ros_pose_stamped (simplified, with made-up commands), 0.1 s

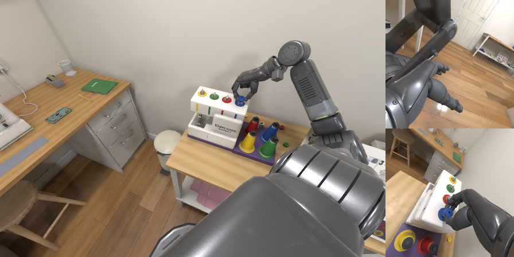R 335 -518 1026, 0 0 -100, 92 39 0, 17, tips 11 32 124, 25 63 125, 6 65 125, -10 43 56, -22 41 51. L -83 334 539, -77 44 -47, 51 86 -3, 96, tips 15 12 123, 21 -106 124, 4 -106 125, -13 -107 122, -28 -104 102. Base. Head -37 49. Camera 58 -49 1420, 51 -40 -76, -61 -80 1
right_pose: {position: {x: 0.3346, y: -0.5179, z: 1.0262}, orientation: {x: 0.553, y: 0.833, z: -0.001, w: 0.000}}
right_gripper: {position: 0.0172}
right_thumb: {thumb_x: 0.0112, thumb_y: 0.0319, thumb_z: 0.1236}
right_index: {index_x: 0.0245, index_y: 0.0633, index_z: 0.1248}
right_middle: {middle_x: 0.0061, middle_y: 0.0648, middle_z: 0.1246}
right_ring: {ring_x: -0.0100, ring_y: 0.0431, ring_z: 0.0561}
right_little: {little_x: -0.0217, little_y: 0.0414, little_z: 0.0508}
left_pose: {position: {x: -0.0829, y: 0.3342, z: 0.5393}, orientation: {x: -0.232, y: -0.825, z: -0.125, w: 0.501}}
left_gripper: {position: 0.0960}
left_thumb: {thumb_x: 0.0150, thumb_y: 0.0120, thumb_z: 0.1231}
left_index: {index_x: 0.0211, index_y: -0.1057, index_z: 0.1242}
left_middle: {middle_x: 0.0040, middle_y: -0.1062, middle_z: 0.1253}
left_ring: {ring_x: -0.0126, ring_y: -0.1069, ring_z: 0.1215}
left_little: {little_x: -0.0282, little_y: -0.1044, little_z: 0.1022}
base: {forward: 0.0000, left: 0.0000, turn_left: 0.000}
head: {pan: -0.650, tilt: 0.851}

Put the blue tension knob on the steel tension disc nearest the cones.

right_pose: {position: {x: 0.3348, y: -0.5183, z: 1.0261}, orientation: {x: 0.734, y: 0.680, z: -0.001, w: -0.001}}
right_gripper: {position: 0.0028}
right_thumb: {thumb_x: 0.0198, thumb_y: 0.0624, thumb_z: 0.1106}
right_index: {index_x: 0.0213, index_y: 0.0466, index_z: 0.1185}
right_middle: {middle_x: 0.0056, middle_y: 0.0495, middle_z: 0.1181}
right_ring: {ring_x: -0.0102, ring_y: 0.0425, ring_z: 0.0557}
right_little: {little_x: -0.0214, little_y: 0.0414, little_z: 0.0507}
left_pose: {position: {x: -0.0826, y: 0.3340, z: 0.5394}, orientation: {x: -0.232, y: -0.824, z: -0.125, w: 0.501}}
